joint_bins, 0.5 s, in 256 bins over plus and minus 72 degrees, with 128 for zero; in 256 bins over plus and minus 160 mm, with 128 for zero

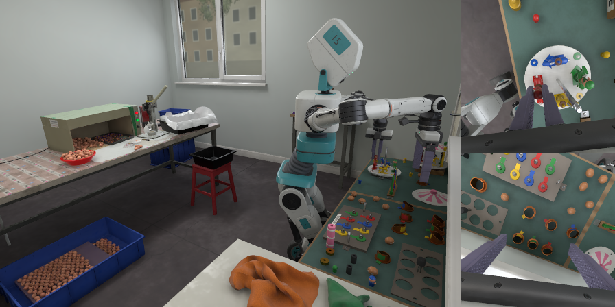R joints 130 63 -123 100 -73 90 -145, 440 -363 1002, 0 0 -100, 4 100 0, 128. L joints 88 52 -97 124 -96 83 145, 366 197 855, 0 0 -100, 96 -29 0, 17. Torso joints 336. Base. Camera 114 -1532 1448, -33 89 -33, 94 33 -4

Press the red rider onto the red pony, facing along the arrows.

128 128 128 128 128 128 128 255 126 128 127 127 125 126 128 0 128 128 128 128
